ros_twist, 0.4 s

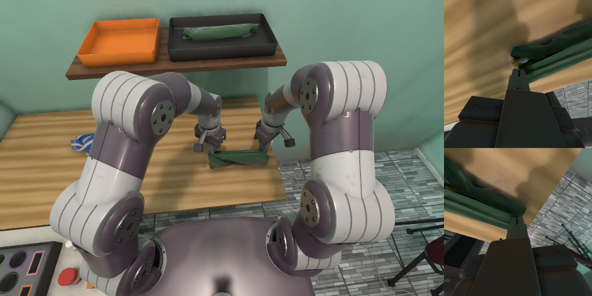R 408 -207 847, 1 0 -100, 60 -80 0, 2. L 410 -9 856, 0 -1 -100, -59 -80 0, 2. Base. Head -6 56. Camera 12 -8 1456, 55 -5 -83, -10 -100 0

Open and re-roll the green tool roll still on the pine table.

right_twist: {linear: {x: -0.059, y: -0.001, z: 0.021}, angular: {x: 0.01, y: -0.01, z: 0.55}}
right_gripper: {position: 0.000}
left_twist: {linear: {x: -0.072, y: -0.002, z: 0.029}, angular: {x: 0.01, y: 0.02, z: -0.54}}
left_gripper: {position: 0.000}
cmd_vel: {linear: {x: 0.000, y: 0.000}, angular: {z: 0.000}}
head: {pan: 0.00, tilt: 0.00}
